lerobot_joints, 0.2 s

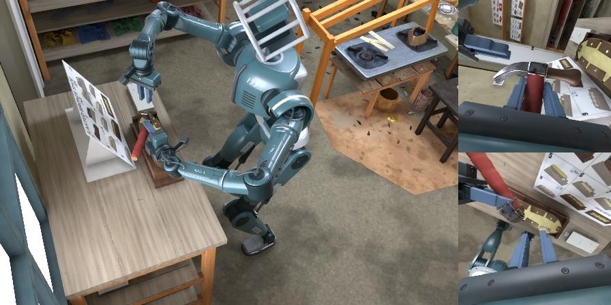R joints 116 17 -92 75 -67 100 21, 485 -49 318, 1 2 -100, 63 -77 -1, 20. L joints 92 47 -107 97 21 34 153, 508 25 245, 15 -99 -3, 2 3 -100, 30. Torso joints 354. Base. Camera 763 1140 1476, -30 -57 -77, -91 40 7
{"right_j1.pos": 115.7, "right_j2.pos": 16.5, "right_j3.pos": -92.0, "right_j4.pos": 75.3, "right_j5.pos": -67.3, "right_j6.pos": 100.2, "right_j7.pos": 21.2, "right_grip.pos": 18, "left_j1.pos": 91.8, "left_j2.pos": 46.6, "left_j3.pos": -106.7, "left_j4.pos": 97.2, "left_j5.pos": 20.6, "left_j6.pos": 33.5, "left_j7.pos": 152.7, "left_grip.pos": 28, "t1.pos": 353.7, "forward.pos": 0.0, "left.pos": 0.0, "turn_left.pos": 0.0}

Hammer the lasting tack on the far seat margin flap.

{"right_j1.pos": 115.5, "right_j2.pos": 23.7, "right_j3.pos": -93.6, "right_j4.pos": 81.4, "right_j5.pos": -67.9, "right_j6.pos": 99.9, "right_j7.pos": 27.6, "right_grip.pos": 18, "left_j1.pos": 91.9, "left_j2.pos": 46.6, "left_j3.pos": -106.6, "left_j4.pos": 97.2, "left_j5.pos": 20.7, "left_j6.pos": 33.5, "left_j7.pos": 152.7, "left_grip.pos": 0, "t1.pos": 353.8, "forward.pos": -0.1, "left.pos": -0.1, "turn_left.pos": 0.0}
